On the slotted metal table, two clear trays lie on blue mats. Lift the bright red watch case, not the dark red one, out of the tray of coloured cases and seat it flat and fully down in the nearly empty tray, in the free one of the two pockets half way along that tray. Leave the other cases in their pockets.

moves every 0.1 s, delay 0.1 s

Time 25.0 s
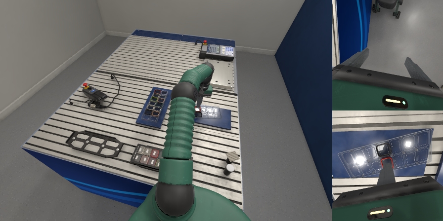C549 R550681421500600502400500506000e516595351 L357614243500600500473500404110e421579211 E426548

R499459493500500500540
R498464491500500500540
R498470491499500500540
R499478492499500500540
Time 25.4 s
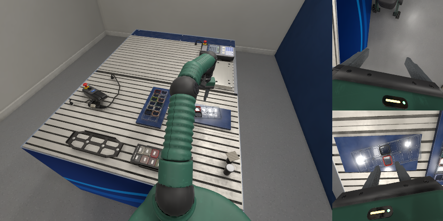C549 R549665418501600502400500506052e514586348 L357614243500600500473500404110e421579212 E426548

R499486493500500500540
R500492495500500500536
hold
hold
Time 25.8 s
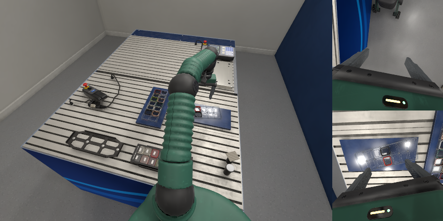C549 R549660416501600502400501506109e513582346 L357614243500600500473500404110e421579212 E426548

hold
hold
hold
R501498498
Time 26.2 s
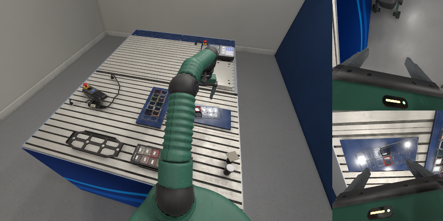C549 R549660416501600501400501506110e513582346 L357614243500600500473500404110e421579212 E426548

hold
hold
hold
hold
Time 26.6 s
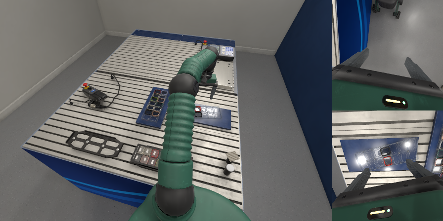C549 R549660416501600501400501506110e513582346 L357614243500600500473500404110e421579212 E426548

done
